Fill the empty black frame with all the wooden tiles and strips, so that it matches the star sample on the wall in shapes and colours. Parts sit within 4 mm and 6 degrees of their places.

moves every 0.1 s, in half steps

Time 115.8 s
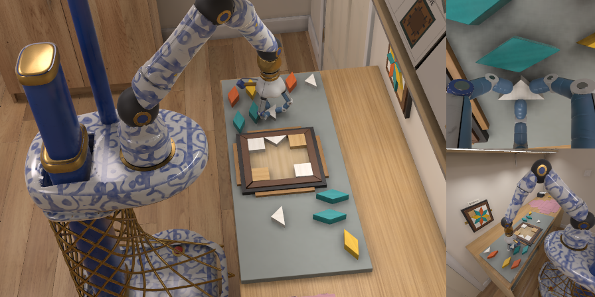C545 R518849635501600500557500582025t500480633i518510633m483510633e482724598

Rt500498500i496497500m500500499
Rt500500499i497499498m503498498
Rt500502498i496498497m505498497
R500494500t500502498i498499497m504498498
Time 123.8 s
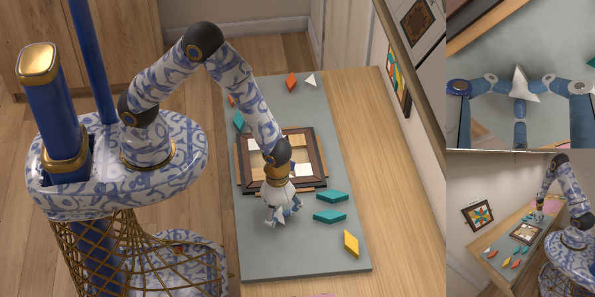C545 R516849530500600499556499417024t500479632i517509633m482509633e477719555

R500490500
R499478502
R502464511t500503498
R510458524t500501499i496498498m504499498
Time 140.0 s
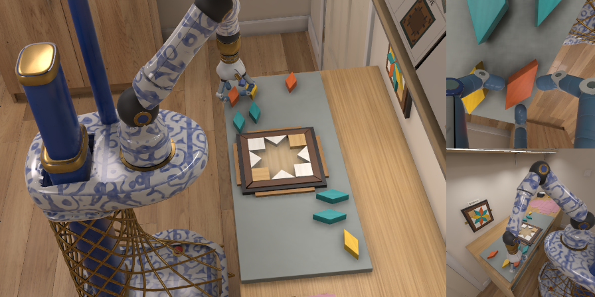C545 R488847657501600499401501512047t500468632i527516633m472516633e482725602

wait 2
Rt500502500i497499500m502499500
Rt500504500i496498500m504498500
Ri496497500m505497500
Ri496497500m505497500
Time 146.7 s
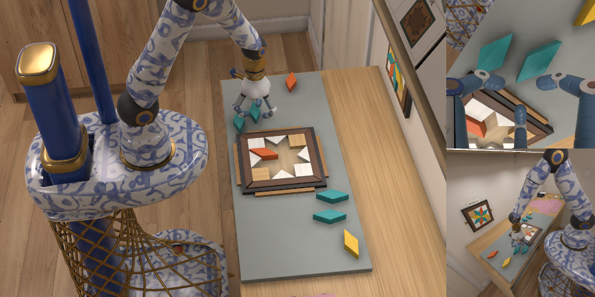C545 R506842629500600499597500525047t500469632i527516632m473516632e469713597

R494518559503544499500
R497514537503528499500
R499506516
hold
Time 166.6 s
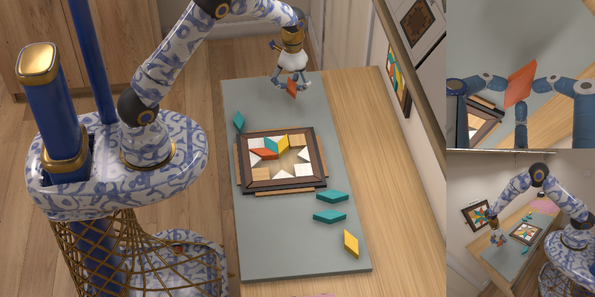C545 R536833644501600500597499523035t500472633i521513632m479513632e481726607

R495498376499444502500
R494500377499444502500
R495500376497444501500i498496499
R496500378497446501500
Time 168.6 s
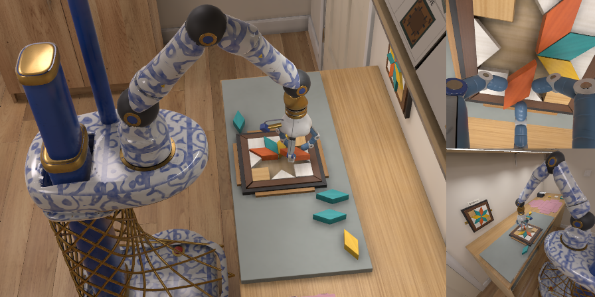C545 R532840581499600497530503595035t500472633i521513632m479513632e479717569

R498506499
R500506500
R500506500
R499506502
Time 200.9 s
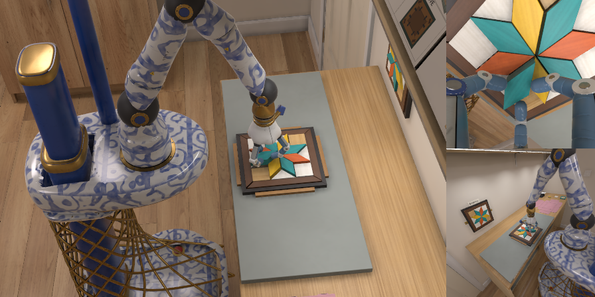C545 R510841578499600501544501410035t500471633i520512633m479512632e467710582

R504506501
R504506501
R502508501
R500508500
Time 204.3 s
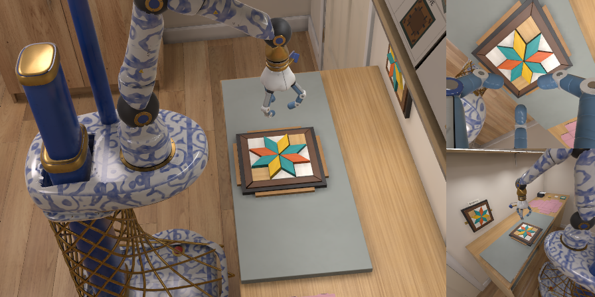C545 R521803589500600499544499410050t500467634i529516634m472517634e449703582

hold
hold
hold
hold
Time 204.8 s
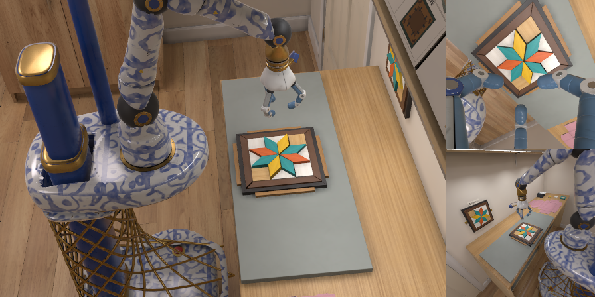C545 R521803589500600499544499410050t500467634i529516634m472517634e449703582

done
